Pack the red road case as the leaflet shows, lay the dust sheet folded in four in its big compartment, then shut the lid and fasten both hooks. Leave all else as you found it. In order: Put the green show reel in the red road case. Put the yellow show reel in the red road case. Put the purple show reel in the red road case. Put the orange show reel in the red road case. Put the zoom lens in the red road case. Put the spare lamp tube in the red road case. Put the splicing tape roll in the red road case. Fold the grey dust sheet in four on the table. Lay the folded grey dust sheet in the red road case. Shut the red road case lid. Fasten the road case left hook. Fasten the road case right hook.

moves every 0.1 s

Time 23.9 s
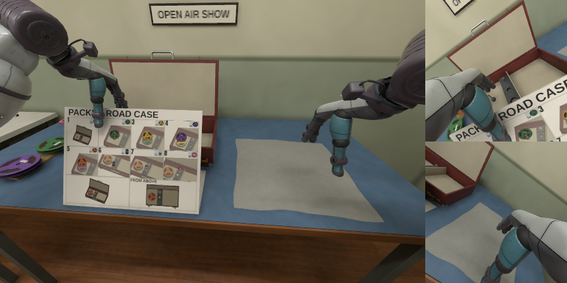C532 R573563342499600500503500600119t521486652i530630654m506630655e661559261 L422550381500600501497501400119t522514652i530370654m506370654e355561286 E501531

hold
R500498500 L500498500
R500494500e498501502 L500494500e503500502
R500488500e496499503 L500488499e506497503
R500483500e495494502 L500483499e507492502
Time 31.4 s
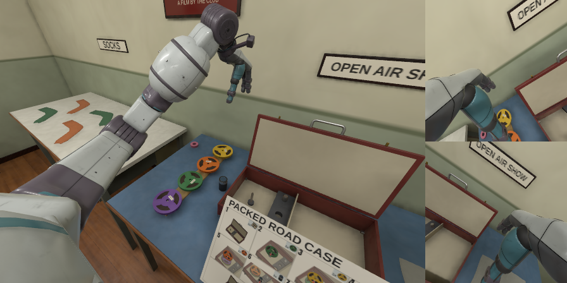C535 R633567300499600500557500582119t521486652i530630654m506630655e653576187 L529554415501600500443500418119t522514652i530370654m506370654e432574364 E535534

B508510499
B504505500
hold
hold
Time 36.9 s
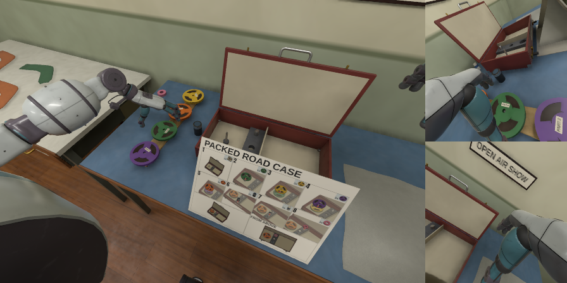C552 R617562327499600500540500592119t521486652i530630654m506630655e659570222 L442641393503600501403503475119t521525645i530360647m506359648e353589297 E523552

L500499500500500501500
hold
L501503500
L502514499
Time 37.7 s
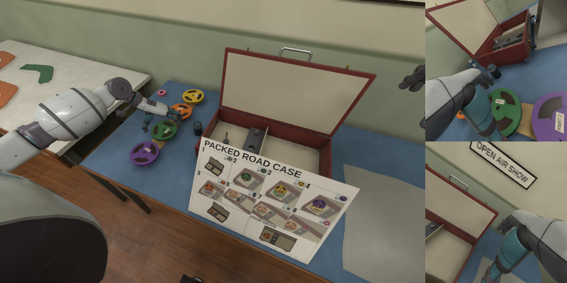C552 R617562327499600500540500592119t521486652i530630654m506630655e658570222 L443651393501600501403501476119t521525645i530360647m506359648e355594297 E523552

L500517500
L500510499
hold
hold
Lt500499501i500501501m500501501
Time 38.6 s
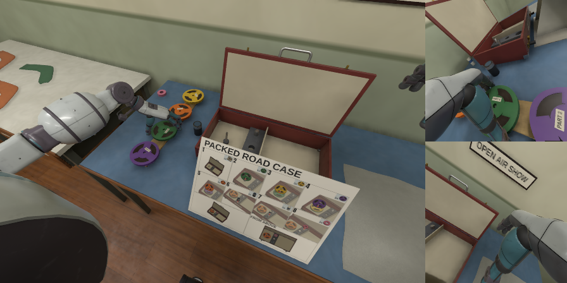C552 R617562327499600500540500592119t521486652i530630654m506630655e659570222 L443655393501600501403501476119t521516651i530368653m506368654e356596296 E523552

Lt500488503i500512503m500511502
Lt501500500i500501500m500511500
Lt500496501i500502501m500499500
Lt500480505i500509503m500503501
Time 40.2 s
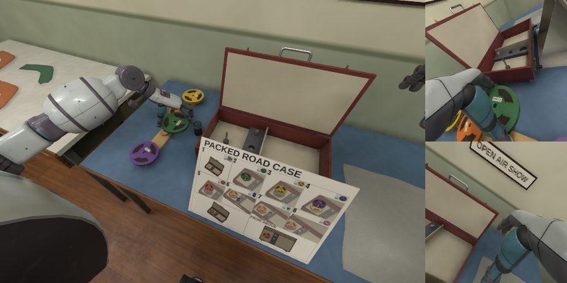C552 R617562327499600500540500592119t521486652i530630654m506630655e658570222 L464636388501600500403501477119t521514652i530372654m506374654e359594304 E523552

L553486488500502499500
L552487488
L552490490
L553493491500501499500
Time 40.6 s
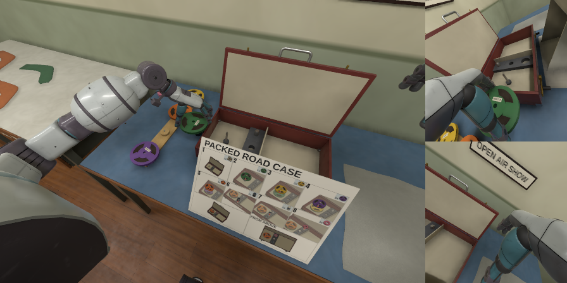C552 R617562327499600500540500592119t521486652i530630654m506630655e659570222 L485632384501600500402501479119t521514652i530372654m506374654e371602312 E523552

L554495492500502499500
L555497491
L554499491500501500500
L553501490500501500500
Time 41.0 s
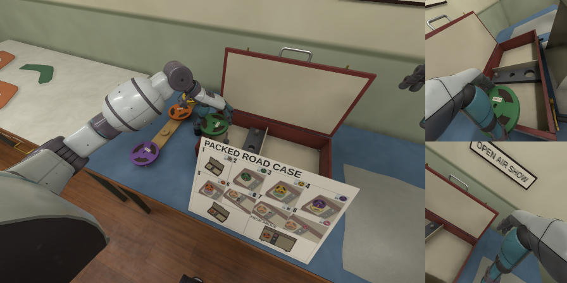C552 R617562327499600500540500592119t521486652i530630654m506630655e659570222 L507631380501600500402501481119t521514652i530372654m506374654e387609320 E523552

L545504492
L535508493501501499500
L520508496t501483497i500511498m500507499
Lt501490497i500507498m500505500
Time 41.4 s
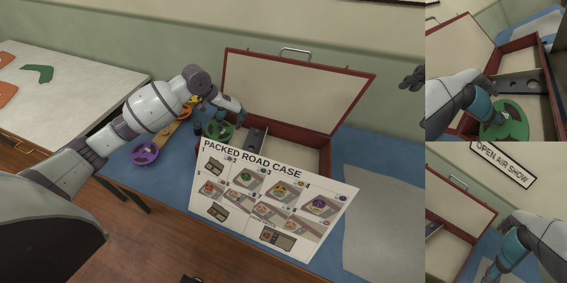C552 R617562328499600500540500592119t521486652i530630654m506630655e658570223 L519633378501600500402501482052t522469656i529403658m506391654e399614324 E523552

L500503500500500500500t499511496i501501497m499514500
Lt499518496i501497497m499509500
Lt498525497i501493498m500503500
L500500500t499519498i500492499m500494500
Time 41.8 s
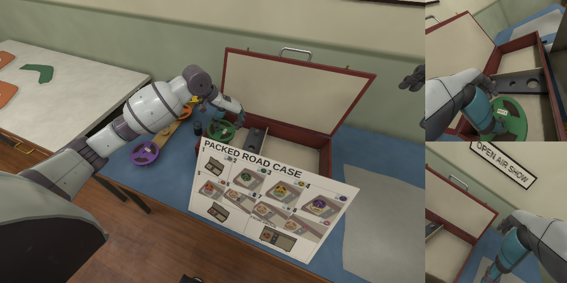C552 R617562327499600500540500592119t521486652i530630654m506630655e658570222 L519633377501600500402501482066t521487652i530400655m506400654e399614324 E523552

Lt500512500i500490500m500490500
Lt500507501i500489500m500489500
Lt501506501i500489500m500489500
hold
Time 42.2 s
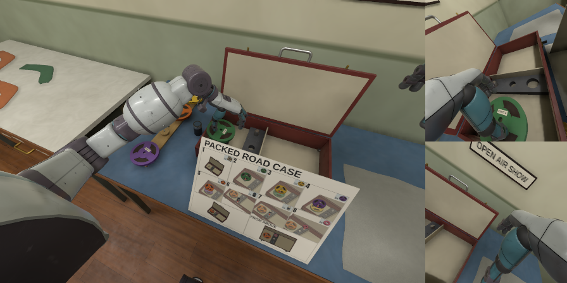C552 R617562327499600500540500592119t521486652i530630654m506630655e659570222 L519633378501600500402501482091t521498653i530387655m506386655e399614324 E523552

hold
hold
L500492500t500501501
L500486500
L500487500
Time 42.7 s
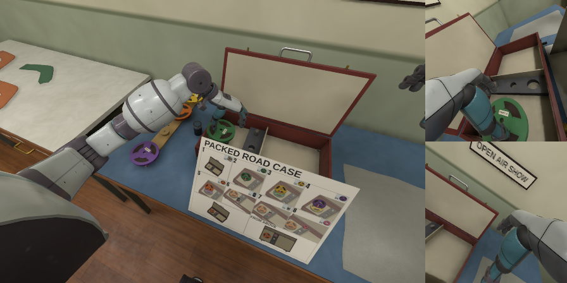C552 R617562327499600500540500592119t521486652i530630654m506630655e659570222 L519630378501600500402501482096t522500653i530385655m506384654e399613325 E523552

Lt500499500
hold
hold
L498500500501494501500t500505500i500495500m500495500
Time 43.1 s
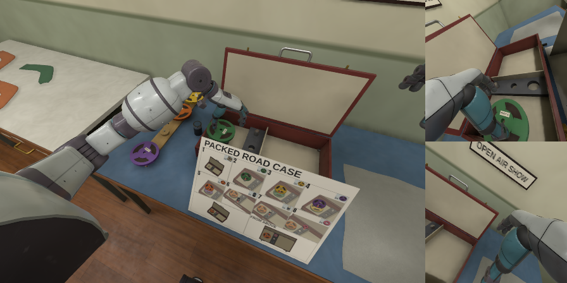C552 R617562327499600500540500592119t521486652i530630654m506630655e659570222 L519629377501600500402501481095t522499653i530385655m506384654e399613325 E523552

L496501500501488501500t500508500i500492500m500492500
L494501499502484501500t500511499i500489500m500489500
L493501499503482501500t500510498i500492499m500489499
L494501498503481502500t500510497i500490497m500489498
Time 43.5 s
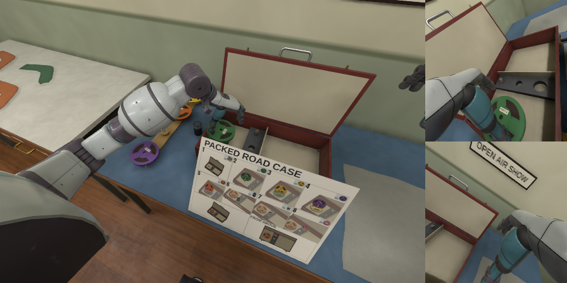C552 R617562327499600500540500592119t521486652i530630654m506630655e659570222 L517630377499600503409500459119t521512652i530373654m506371654e397614323 E523552

L494501498503480502500t500513495i500490495m500489496
L494501499503480501500t500513493i500488493m500489494
L494501499503481501500t500510495
L495501499502485502500
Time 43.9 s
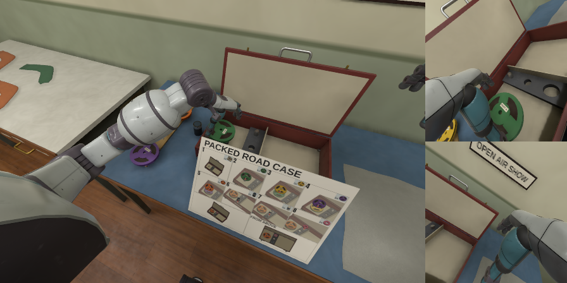C552 R617562327499600500540500592119t521486652i530630654m506630655e659570222 L514630377496600506424501435119t522526646i530360647m506359648e397617319 E523552

L496501499502489502500
L498500500501494501500t500499500
hold
L500500500
hold
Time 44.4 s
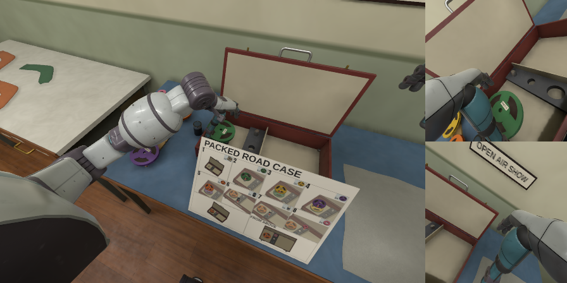C552 R617562327499600500540500592119t521486652i530630654m506630655e659570222 L513630377495600506429501430119t522525646i530360647m506359648e398619318 E523552

L500502500
L499509500
L498517501500499501500
L498522501
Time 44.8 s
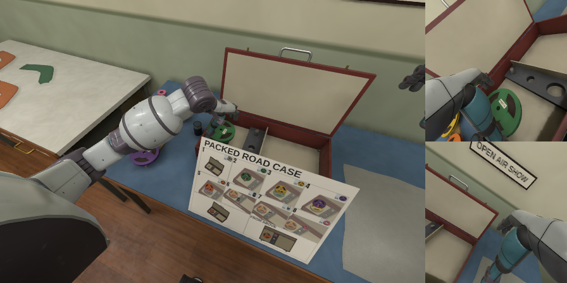C552 R617562327499600500540500592119t521486652i530630654m506630655e659570222 L513635377494600506429500429119t522525646i530360647m506359648e397620317 E523552

L498521501
L499513500
L500505500
hold
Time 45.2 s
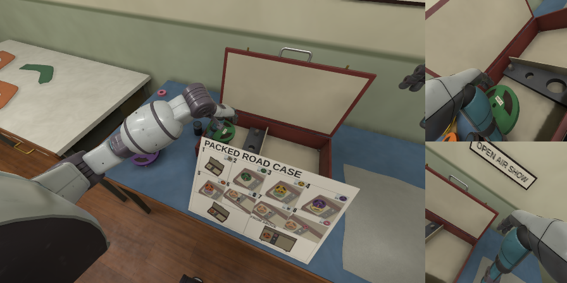C552 R617561327499600500540500592119t521486652i530630654m506630655e659570222 L512639377494600506429500429119t522525646i530360647m506359648e396621315 E523552

hold
Lt500497501i500500501m500502501
Lt500494503i500504503m500505503
Lt500491505i500508505m500508505
Lt500489506i500511506m500510506
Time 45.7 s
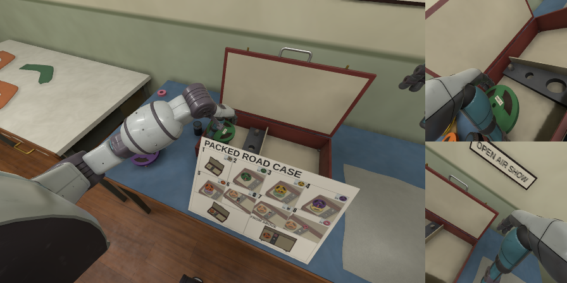C552 R617562327499600500540500592119t521486652i530630654m506630655e659570222 L512639377494600506429500429119t521519649i530364650m506365652e396621315 E523552

Lt500490505i500511505m500511504
Lt500490503i500511503m500512502
Lt500501500i500501500m500511500
Lt500491502i500503501m500501500
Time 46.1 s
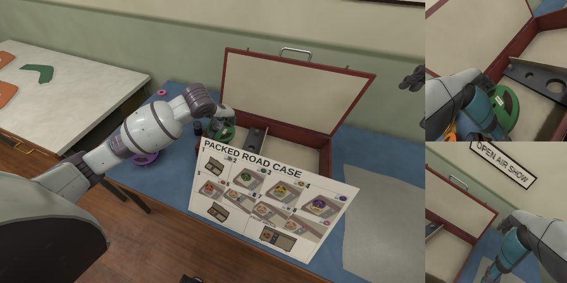C552 R617562327499600500540500592119t521486652i530630654m506630655e658570222 L512639377494600506429500429119t522517651i530370653m506374654e396621315 E523552

Lt500475505i499511503m500504501
Lt500460506i499521505m500508501
L500499500t500460505i499525505m500514501
L500494500t500458505i499529506m501518501
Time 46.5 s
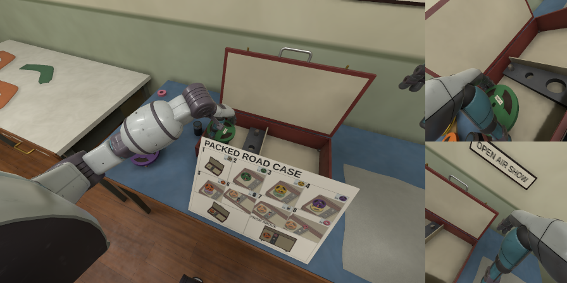C552 R617562327499600500540500592119t521486652i530630654m506630655e659570222 L512639377494600506429500429119t522512652i530369653m505372654e396621315 E523552

L501489500
L505486500500500499500
L510488499499500498500
L515492499497500495500
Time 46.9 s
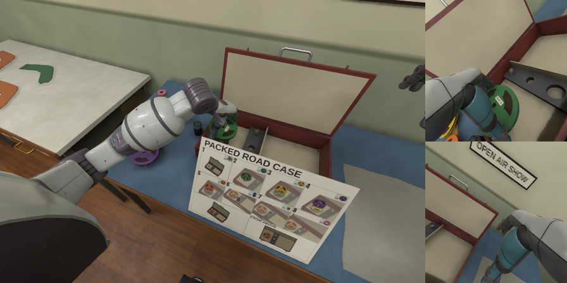C552 R617562327499600500540500592119t521486652i530630654m506630655e659570222 L515634377496600505429501429119t521513652i531370653m505373655e398621317 E523552

L517496500496500494500
L512500500497500496500
L505500500499500498500
hold
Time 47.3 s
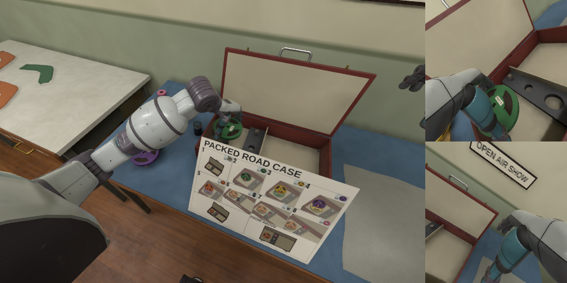C552 R617562327499600500540500592119t521486652i530630654m506630655e658570222 L519634377501600502429502429119t521513652i531370653m505373655e402622317 E523552

L499499500
hold
hold
L499506501498500499500
L499511501496500498500
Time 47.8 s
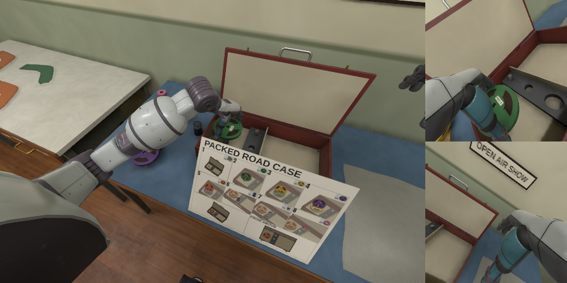C552 R617562327499600500540500592119t521486652i530630654m506630655e658570222 L519635377502600501429502429119t521513652i531370653m505373655e401623317 E523552

L498516500
L500516500
L500520500
L500522499
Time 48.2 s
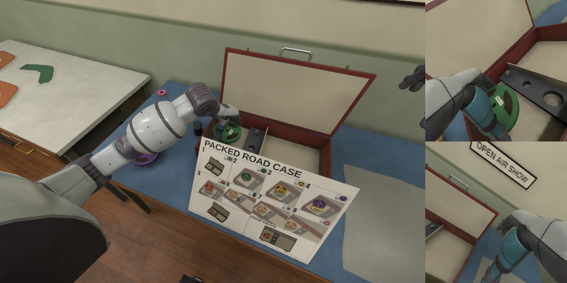C552 R617562327499600500540500592119t521486652i530630654m506630655e659570222 L519642377503600498429501429119t521513652i531370653m505373655e401625314 E523552

L500523499
L500523500500500500500
L500523500
L500521500
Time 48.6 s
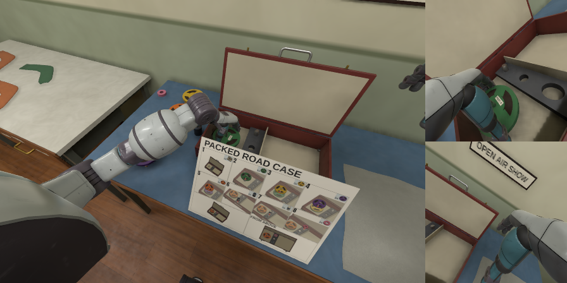C552 R617562327499600500540500592119t521486652i530630654m506630655e659570222 L519651377503600498429500429119t521513652i531370653m505373655e400627310 E523552

L500513500
Li498527506
hold
hold
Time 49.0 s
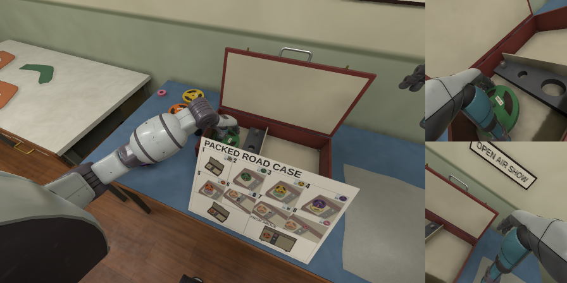C552 R617562327499600500540500592119t521486652i530630654m506630655e659570222 L519655377503600498429501429119t521514652i531370653m505373655e400628309 E523552

L500501500t501468506i498521505m501512501
Lt500489503i499507502m501504500
Lt500499500i500499500m500499500
L500500500500499500500t500499500i500498499
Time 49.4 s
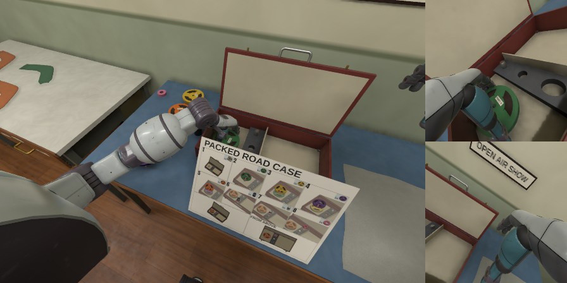C552 R617562327499600500540500592119t521486652i530630654m506630655e659571222 L519655377503600498429501429119t521515651i531369653m505372654e400628309 E523552

Lt500499500m500499500
Lt500500499i500499499m500499500
Lt500503498i500497498m500497499
L501499500500499500500t500508495i500494496m500491495
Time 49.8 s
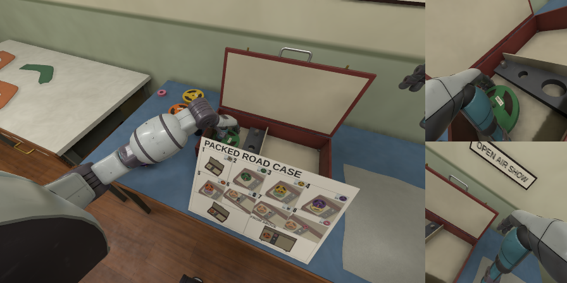C552 R617562327499600500540500592119t521486652i530630654m506630655e659570222 L519655377503600498430501429119t522516650i531367652m505370654e400628309 E523552

L500494500t500509495i499492495m500489494
L500486500t500506497i499495497
L500474500m501496498
L500465500
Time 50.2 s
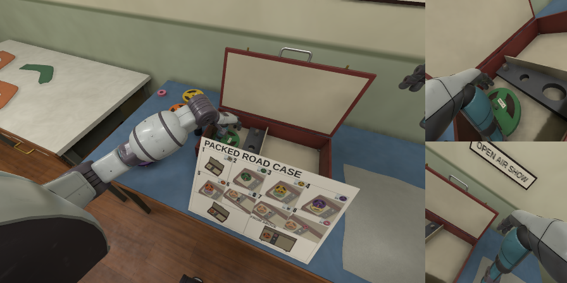C552 R617562327499600500540500592119t521486652i530630654m506630655e659570222 L519649377503600498431501428119t522524646i530360648m505360649e400627311 E523552

L500455500
L497452503
L486459512500501500500
L472471523500502501500
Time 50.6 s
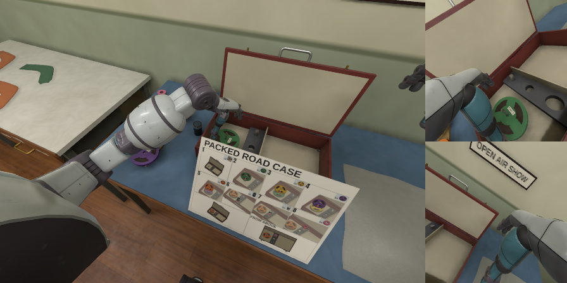C552 R617562328499600500540500592119t521486652i530630654m506630655e658570222 L517632379503600499430501428119t522524646i530360648m506360649e400622317 E523552

L460485532
L455496536500501500500
L455504538
L458507540
